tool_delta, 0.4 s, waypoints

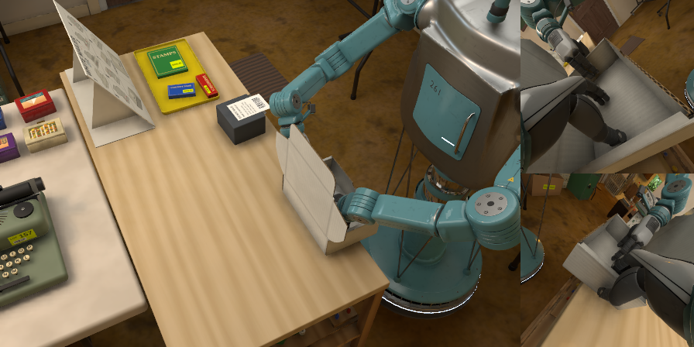R 119 1108 935, -1 100 -1, 43 0 -90, 6, tips 16 38 123, 21 58 124, 5 61 124. L 187 1122 792, -1 100 0, 52 1 -86, 71, tips 15 -4 124, 21 -89 125, 4 -90 125. Base. Camera 1899, 0 76 65, 100 1 0

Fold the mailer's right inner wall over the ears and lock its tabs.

R500502506500500500494t500503500i500499500m500501500 L502501508499501500497t499495501i500500500m500497501 B500500500
